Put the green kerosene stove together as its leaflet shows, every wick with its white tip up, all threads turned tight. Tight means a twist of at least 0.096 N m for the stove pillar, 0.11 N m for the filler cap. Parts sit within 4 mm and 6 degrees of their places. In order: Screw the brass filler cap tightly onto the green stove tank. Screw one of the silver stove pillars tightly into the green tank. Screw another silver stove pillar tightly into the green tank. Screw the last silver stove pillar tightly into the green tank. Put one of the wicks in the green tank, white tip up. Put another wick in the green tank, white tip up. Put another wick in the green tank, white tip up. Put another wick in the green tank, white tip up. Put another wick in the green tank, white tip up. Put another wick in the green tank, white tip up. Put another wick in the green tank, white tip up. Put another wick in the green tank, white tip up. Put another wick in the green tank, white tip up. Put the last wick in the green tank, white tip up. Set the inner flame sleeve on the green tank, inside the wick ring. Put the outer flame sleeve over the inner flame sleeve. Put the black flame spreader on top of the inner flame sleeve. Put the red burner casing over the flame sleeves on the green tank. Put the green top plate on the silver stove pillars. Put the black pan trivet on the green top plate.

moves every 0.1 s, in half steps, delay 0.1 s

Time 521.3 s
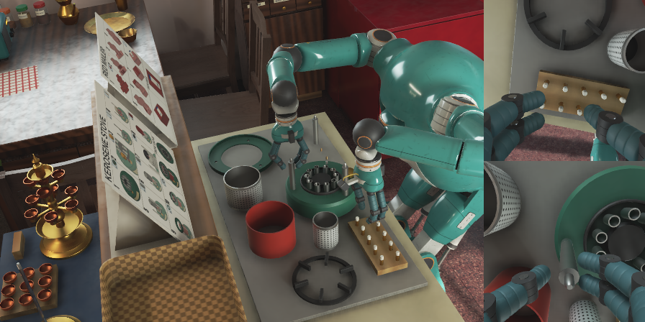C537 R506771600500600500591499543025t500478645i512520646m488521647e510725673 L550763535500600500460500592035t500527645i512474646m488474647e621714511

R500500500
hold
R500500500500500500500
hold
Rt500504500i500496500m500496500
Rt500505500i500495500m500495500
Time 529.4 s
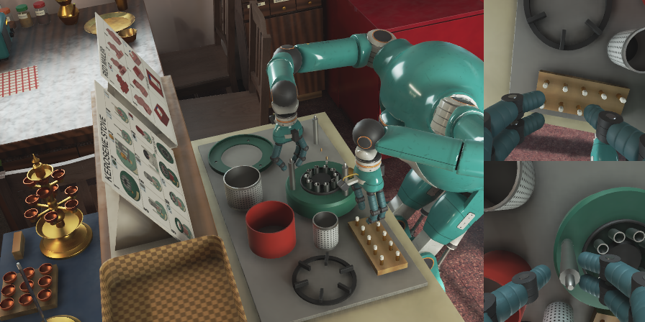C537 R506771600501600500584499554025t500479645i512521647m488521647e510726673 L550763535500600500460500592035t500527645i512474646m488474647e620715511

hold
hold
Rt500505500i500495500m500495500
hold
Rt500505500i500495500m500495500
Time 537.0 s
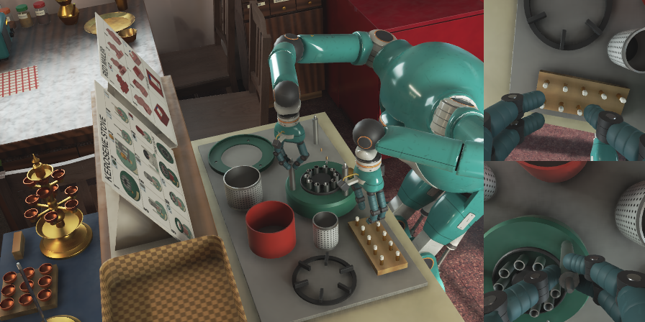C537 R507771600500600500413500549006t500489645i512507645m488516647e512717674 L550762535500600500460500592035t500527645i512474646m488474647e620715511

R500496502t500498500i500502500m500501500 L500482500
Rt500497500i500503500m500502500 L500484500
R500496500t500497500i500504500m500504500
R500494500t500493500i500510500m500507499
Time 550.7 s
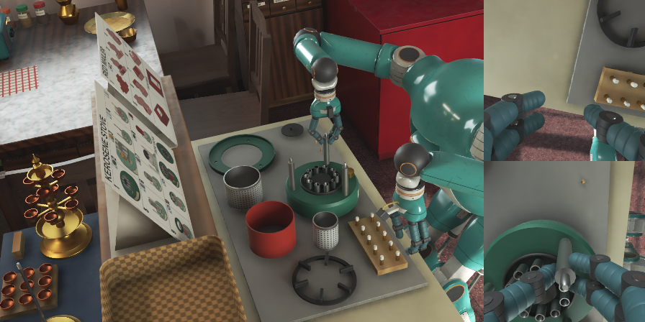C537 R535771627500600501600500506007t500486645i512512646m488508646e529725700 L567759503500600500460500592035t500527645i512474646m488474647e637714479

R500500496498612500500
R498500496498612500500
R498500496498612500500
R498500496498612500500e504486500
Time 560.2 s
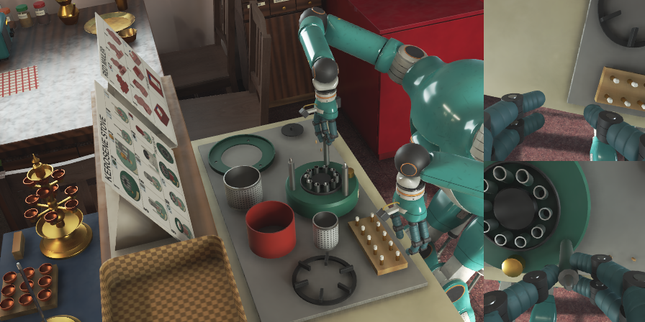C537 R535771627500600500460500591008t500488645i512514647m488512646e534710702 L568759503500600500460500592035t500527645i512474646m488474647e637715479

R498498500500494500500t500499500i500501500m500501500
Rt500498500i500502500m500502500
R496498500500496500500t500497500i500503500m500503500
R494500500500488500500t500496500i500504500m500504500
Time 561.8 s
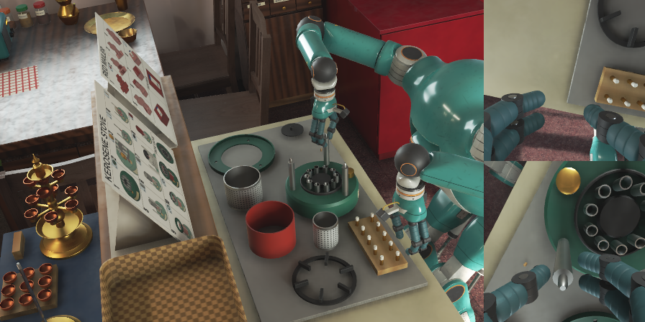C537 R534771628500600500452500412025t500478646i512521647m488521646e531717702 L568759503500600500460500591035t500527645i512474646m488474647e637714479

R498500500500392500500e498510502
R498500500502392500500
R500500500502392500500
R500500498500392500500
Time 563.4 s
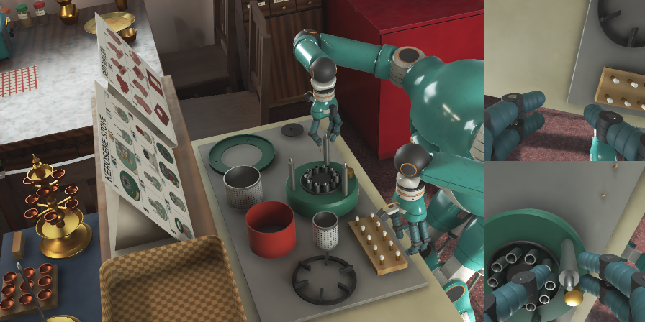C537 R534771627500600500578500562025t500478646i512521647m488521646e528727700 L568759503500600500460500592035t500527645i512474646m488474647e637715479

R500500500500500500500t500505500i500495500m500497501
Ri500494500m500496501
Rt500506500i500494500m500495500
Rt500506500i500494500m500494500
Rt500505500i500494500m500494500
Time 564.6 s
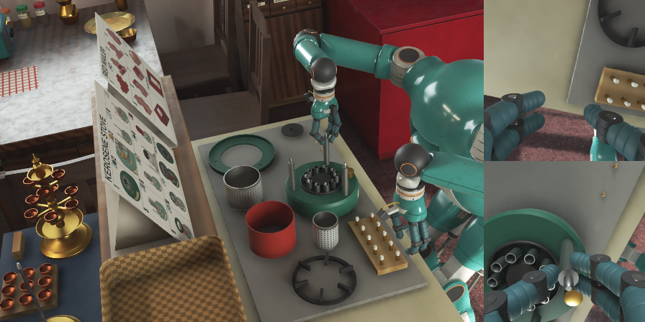C537 R534771627500600500579500562008t500488645i512513647m488514647e528727700 L568759503500600500460500592035t500527645i512474646m488474647e637715479

R500500502500586500500
R500500502498606500500t500508497i500492497m500493497e506486504
R500500500498608500500
R500500500500608500500
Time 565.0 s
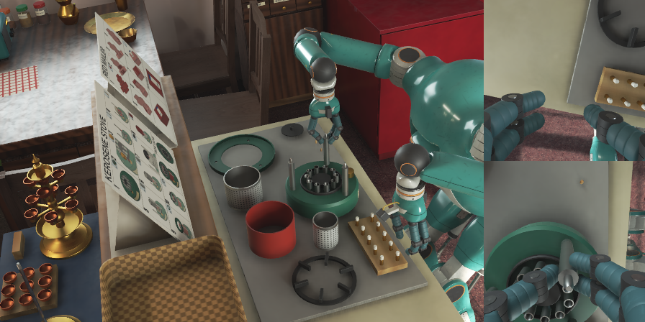C537 R534771628500600500600500492008t500488646i512513647m488513647e529725701 L568759503500600500460500591035t500527645i512474646m488474647e637714479

R502500500500608500500t500509496i500492497e506480504
R502500500498610500500t500510496i500491497m500493498
R502500498498610500500
R502500498500610500500
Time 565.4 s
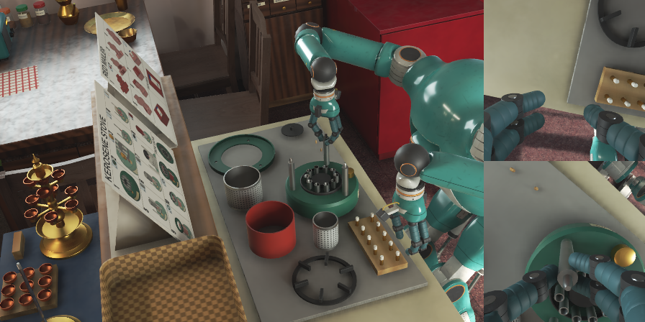C537 R534771628500600500561500421007t500487646i512512647m488512647e530721702 L568759503500600500460500592035t500527645i512474646m488474647e637714479

R502498498500608500500
R502500496498608500500e506482500
R502500496498610500500
R502498496498608500500
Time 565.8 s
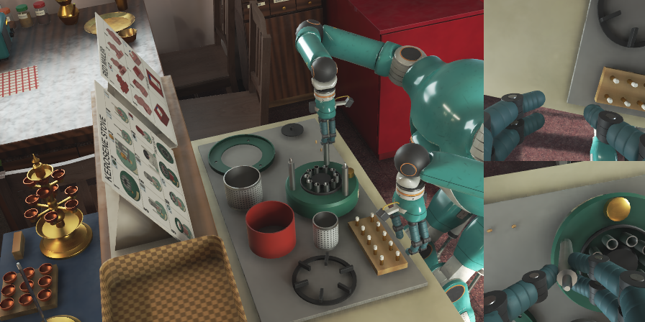C537 R535771628500600500494500400007t500487646i512511647m488512647e531718702 L568759503500600500460500592035t500527645i512474646m488474647e637715479

R500500496500608500500
R500500496500608500500e504482498
R500498494498610502500
R500500494498610502500
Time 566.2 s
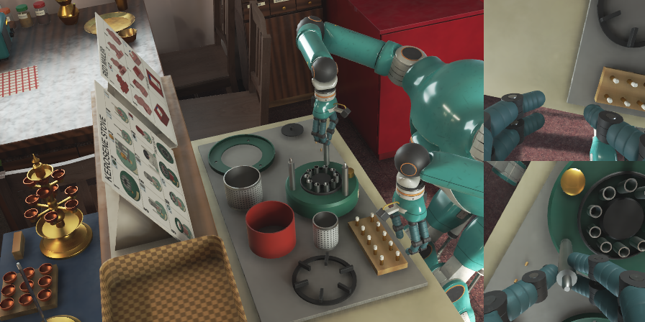C537 R535771628500600500422501437008t500487646i512511647m488512647e532715702 L568759503500600500460500591035t500527645i512474646m488474647e637714479

R498500494498608500500
R498498494498610500500e504484496
R498498494500608500500
R496500494500608500500
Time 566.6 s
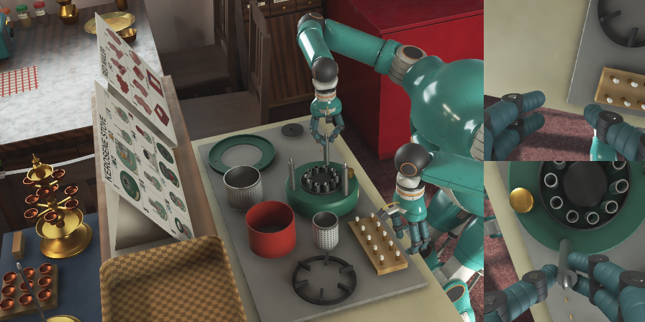C537 R535771628500600500401500515007t500487646i512511647m488512647e533713702 L568759503500600500460500592035t500527645i512474646m488474647e637714479

R496498496498608502500
R496498496498610502500e506484498
R496500496500602502500
R496498496500564500500
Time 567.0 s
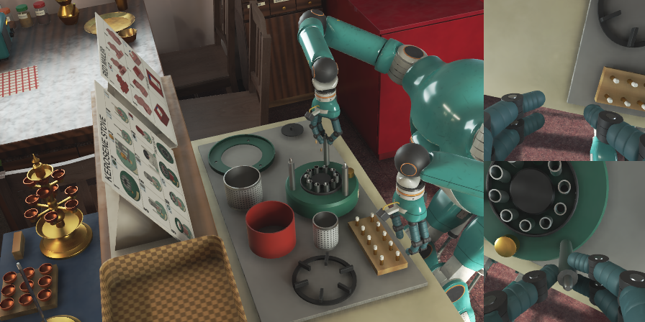C537 R535771627500600501451500587007t500487646i512511647m488512647e534710701 L568759503500600500460500592035t500527645i512474646m488474647e637714479

hold
hold
hold
R500500500500500500500
hold
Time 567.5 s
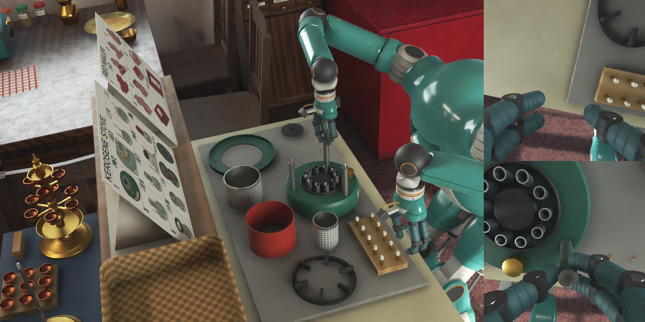C537 R535771627501600501460500592007t500488646i512512647m488513647e534710701 L568759503500600500460500592035t500527645i512474646m488474647e637714479

hold
hold
R498500498500498500500t500507497i500496498m500496498
R498498498500496502500t500501500i500499500m500499500
R498498498498496502500t500499500i500501500m500501500
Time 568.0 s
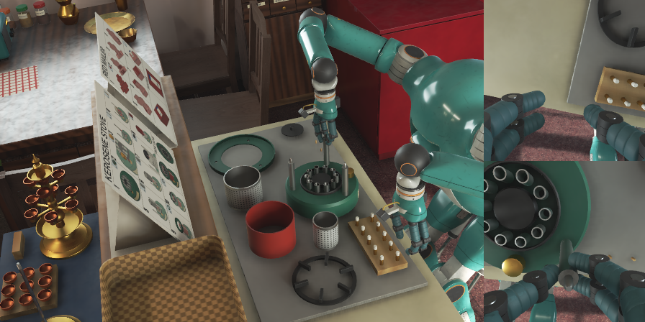C537 R535771627500600501459500591008t500487646i512513647m488513647e534710701 L568759503500600500460500592035t500527645i512474646m488474647e637714479

R496500498498496500500t500497500i500502500m500502500
R496500500500496500500t500496500i500503500m500503500
R496500500500488500500t500494500i500506500m500506500
R498500500500452500500t500493500i500507500m500507499
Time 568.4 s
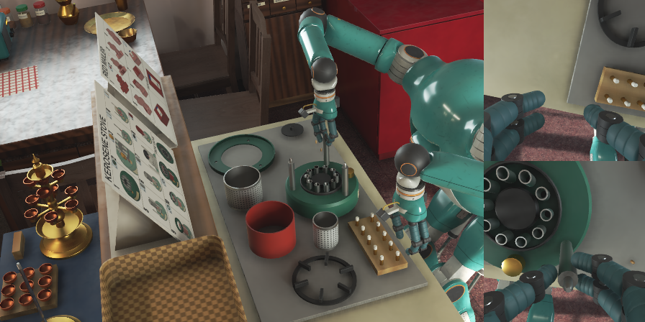C537 R534771627500600500454500589017t500483646i512516647m488517648e534710702 L568759503500600500460500592035t500527645i512474646m488474647e637714479

R500500502500414500500i500505499
R502500502502396500500i500502499m500502499
R500500502502392500500m500499500e496508498
R500500500500390500500
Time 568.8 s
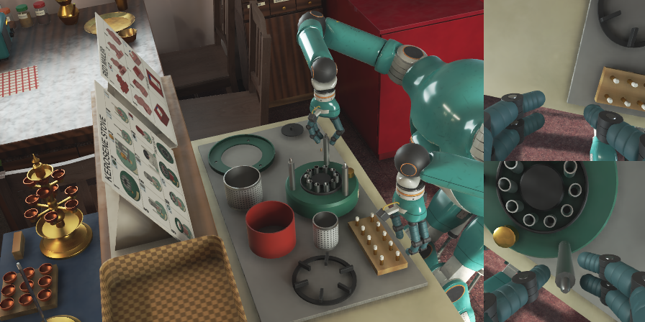C537 R534771627500600500406500535026t500478646i512520647m488522646e533713701 L568759503500600500460500592035t500527645i512474646m488474647e637714479

R500500500500392500500
R500502502500392500500t500501500
R500500502500390500500e498510502
R500500502502390500500
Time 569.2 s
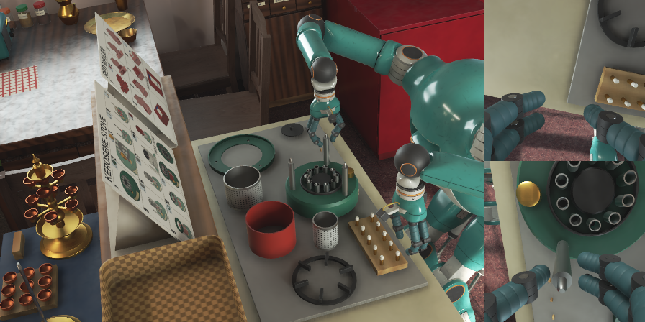C537 R534771627500600500411500455025t500479646i512520646m488521647e532716702 L568759503500600500460500592035t500527645i512474646m488474647e637714479

R500500500502390500500
R498500500500392500500
R498500500500390500500e498508500
R500500500502390500500
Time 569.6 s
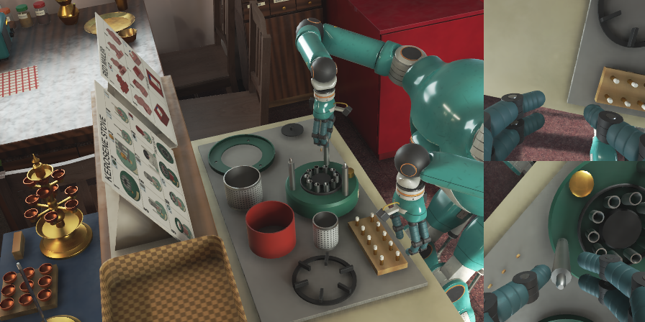C537 R534771627500600500473500404024t500479646i512520646m488520647e531719702 L568759503500600500460500592035t500527645i512474646m488474647e637714479

R500500500502390500500
R498500500500392500500
R498500500500392500500e498510502
R500500500502390500500
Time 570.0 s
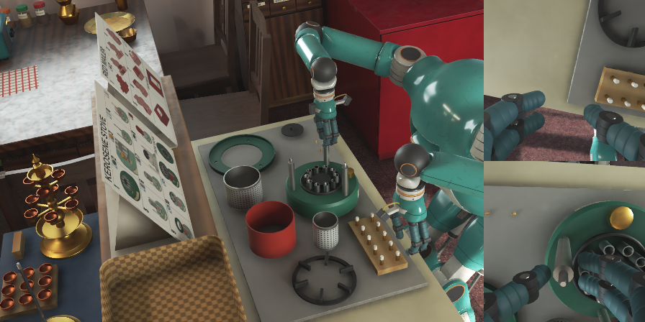C537 R534771627500600500552500415024t500479646i512520646m488520647e530721702 L568759503500600500460500592035t500527645i512474646m488474647e637714479

R500500498502390500500
R498500498500392500500
R498500500500392500500e498510500
R500500500502390500500
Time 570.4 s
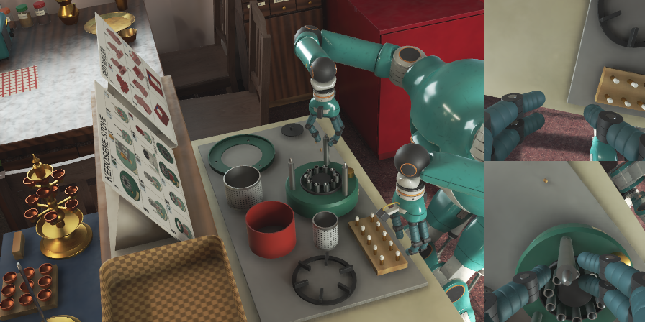C537 R534771627500600500600500491024t500479646i512520646m488520647e529724701 L568759503500600500460500592035t500527645i512474646m488474647e637714479

R502500498502390500500
R500502498500392500500
R500502500500400500500e498510500
R500500500500436500500
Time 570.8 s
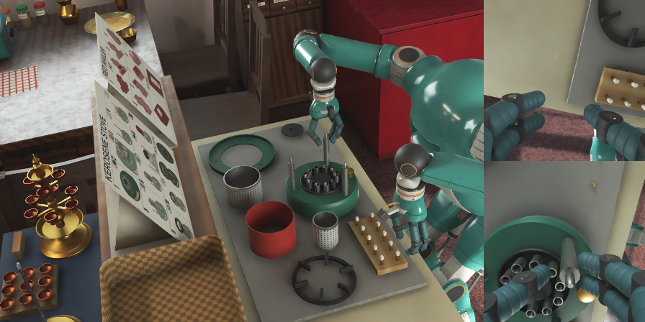C537 R534771627500600500582500558024t500479646i512520646m488520647e528728700 L568759503500600500460500592035t500527645i512474646m488474647e637714479

hold
hold
hold
Rt500506500i500495500m500495500
hold
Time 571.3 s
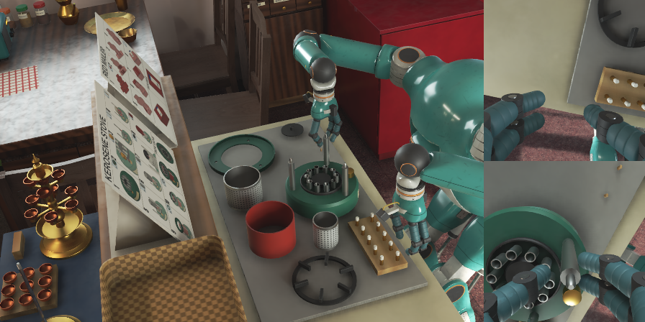C537 R534771627500600500576500565022t500480646i512519647m488520647e528728700 L568759503500600500460500592035t500527645i512474646m488474647e637714479

Rt500506500i500495500m500495500
Rt500506500i500495500m500495500
Rt500506500i500500499m500495500
R500500500t500506500i500501500m500499500
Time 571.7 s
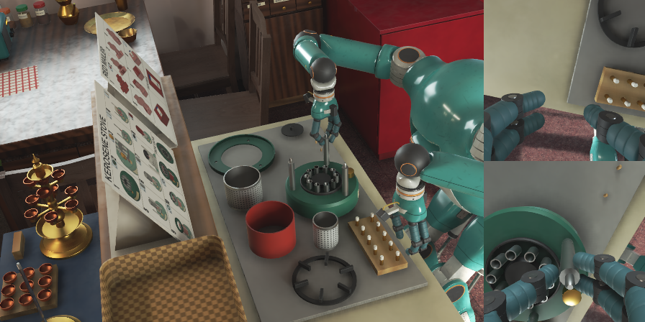C537 R534771627500600500576500565011t500488646i512516647m488515647e528728700 L568759503500600500460500592035t500527645i512474646m488474647e637714479

Rt500504498i500496499m500497499
Rt500509495i500490497m500492496
Rt500512494i500487496m500488495
Ri500489496m500489496
R500498500500524500500
R498498502500566500500t500512494
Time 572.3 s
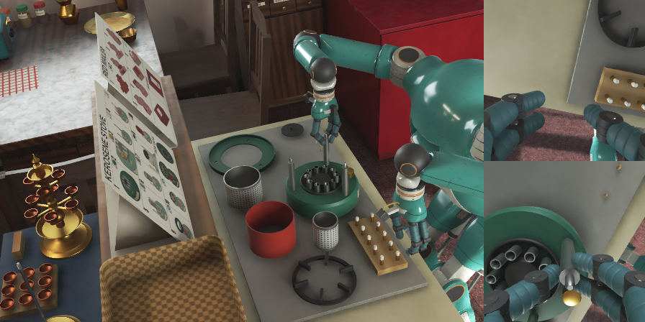C537 R534771627500600500580500560007t500489645i512514646m488513646e528728700 L568759503500600500460500592035t500527645i512474646m488474647e637714479

R498498502500596500500
R500498504500604500500t500513494i500489496e506484504
R500498504500606500500m500490496
R500498502500606500500
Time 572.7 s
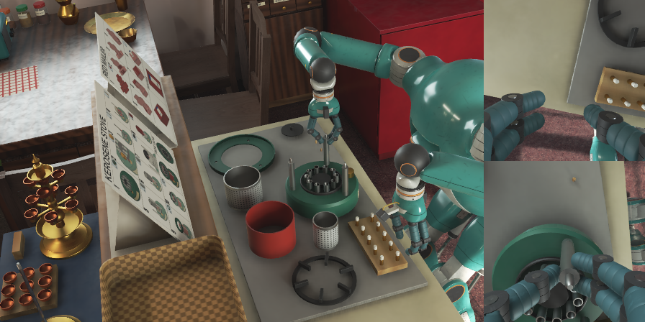C537 R534771628500600500599500488007t500489645i512514646m488513646e529725701 L568759503500600500460500592035t500527645i512474646m488474647e637714479

R502498502498606500500i500488496e506486504
R502498502498606500500t500514493m500489496
R502498502500606500500t500515492i500488495e506482502
R502498500500606500500t500516492i500487495m500488495
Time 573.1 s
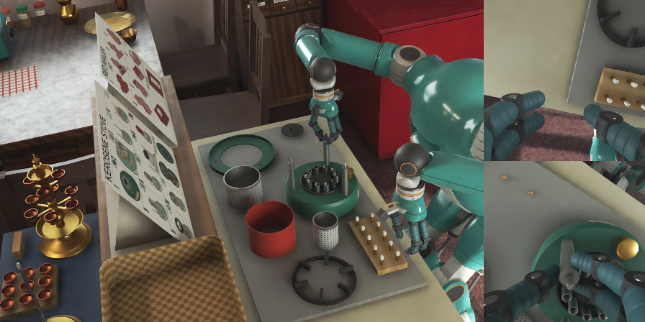C537 R534771629500600500552500414007t500489645i512514646m488512646e530722702 L568759503500600500460500592035t500527645i512474646m488474647e637714479

R504498500500608502500
R504498500498606500500
R504498498498606500500e506482500
R504498498500606500500
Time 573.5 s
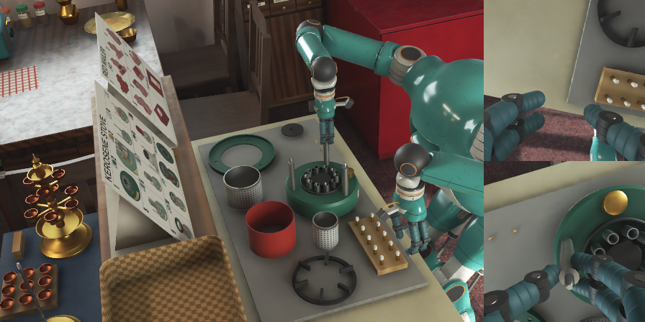C537 R535771629500600500484500401007t500489645i512514646m488512646e531719703 L567759503500600500460500592035t500527645i512474646m488474647e637714479

R502498496500590500500
R500498496498560500500
R500498498498538500500
R500498498500532500500
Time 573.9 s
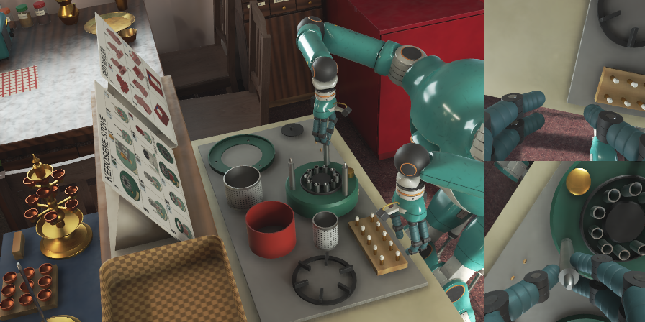C537 R535771629500600500438500422006t500489645i512514646m488512646e532718703 L568759503500600500460500592035t500527645i512474646m488474647e637714479

R500498496500532500500
R500498496500532502500
R500498498500530502500
R500498496500530500500e502490500
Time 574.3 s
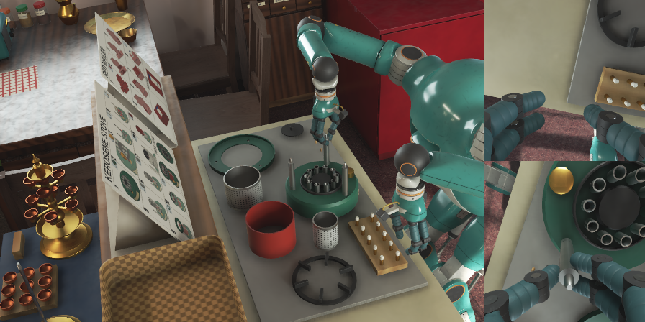C537 R535771629500600500421500439006t500489645i512513646m488512646e532717703 L568759503500600500460500592035t500527645i512474646m488474647e637714479

R500498496500532500500
R500498496498532500500
R500498496498532500500
R498498496500532500500
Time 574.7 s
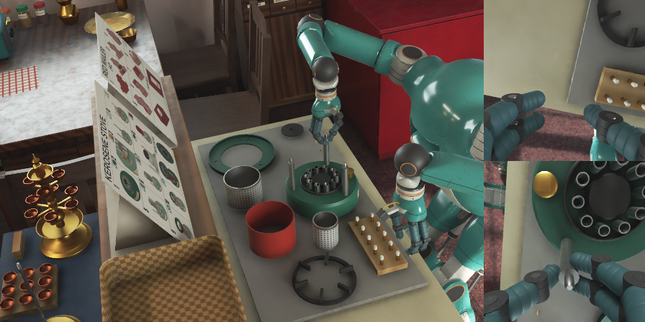C537 R536771628500600500408500460006t500489645i512513646m488512646e532716703 L568759503500600500460500592035t500527645i512474646m488474647e637714479

R498498496500526500500
R498498498500518500500
R498498498500514500500
R498498498500512502500
